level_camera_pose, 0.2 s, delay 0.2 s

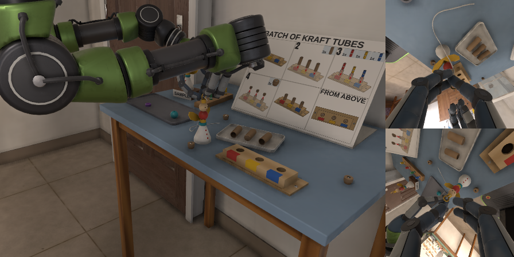R 51 216 779, -23 79 57, -7 57 -82, 12, tips 0 -15 146, 12 14 146, -12 14 147. L 21 256 839, 32 86 -41, 95 -29 12, 0, tips 0 5 144, 12 -3 146, -12 -4 146. Base. Camera 1185, 1 39 92, 100 -2 0
R513554445477579557493557418012t500500500i500500500m500500500 L505564460532586459595471512000t500500500i500500500m500500500 B500500500

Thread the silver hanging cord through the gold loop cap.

R513555445475579556491555417012t500500499m500499500 L506564459532586460595470512000t500493497i500506498m500505498
